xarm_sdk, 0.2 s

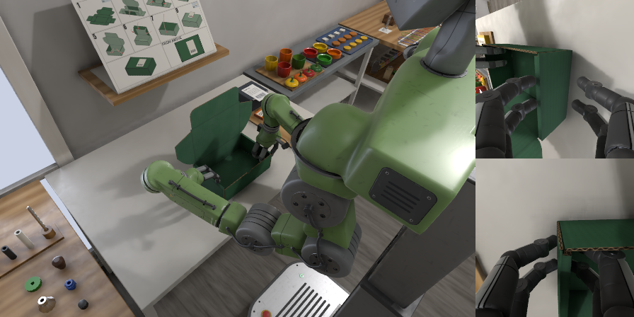R 459 -129 837, 7 1 -100, -2 100 0, 4, tips 18 -1 144, 18 18 144, -18 18 144, -18 -1 144. L 471 148 875, 1 -67 -74, -1 74 -67, 53, tips 18 36 147, 18 -33 147, -18 -33 147, -18 33 147. Base. Camera -52 551 1703, 48 -50 -72, -70 -71 3
right.set_servo_cartesian([458.5, -129.5, 836.5, 179.8, 4.1, -179.0])
right.set_gripper_position(24)
right.move_thumb(18.3, -1.3, 143.6)
right.move_index(18.4, 18.2, 143.8)
right.move_middle(-18.4, 18.0, 144.0)
right.move_ring(-18.4, -1.3, 143.5)
left.set_servo_cartesian([470.9, 147.6, 874.9, -138.1, 0.1, -178.9])
left.set_gripper_position(361)
left.move_thumb(18.4, 36.5, 146.6)
left.move_index(18.4, -33.0, 146.7)
left.move_middle(-18.4, -33.0, 146.8)
left.move_ring(-18.4, 32.9, 146.7)
base.move(0.0, 0.0, 0.0)

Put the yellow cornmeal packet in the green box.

right.set_servo_cartesian([458.4, -129.6, 836.6, 179.7, 4.1, -179.0])
right.set_gripper_position(0)
right.move_thumb(18.3, 13.1, 135.0)
right.move_index(18.4, -5.0, 132.9)
right.move_middle(-18.4, -7.9, 131.1)
right.move_ring(-18.4, 23.1, 127.1)
left.set_servo_cartesian([470.6, 147.9, 862.3, -138.1, 0.1, -178.9])
left.set_gripper_position(243)
left.move_thumb(18.4, 34.5, 146.6)
left.move_index(18.4, -31.0, 146.7)
left.move_middle(-18.4, -31.0, 146.8)
left.move_ring(-18.4, 30.9, 146.7)
base.move(0.1, 0.0, 0.0)
